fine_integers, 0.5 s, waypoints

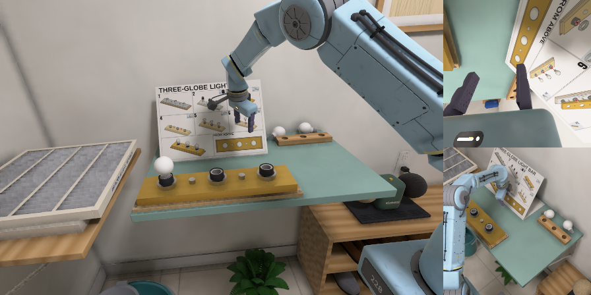R 377 -553 161, -3 -24 -97, 49 -85 19, 62. Camera 477 218 432, -4 -90 -43, -100 7 -6
37729,-55320,16067,28209,7303,-1288,6218

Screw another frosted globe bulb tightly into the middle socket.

28780,-59788,13698,24796,14479,-2911,6218
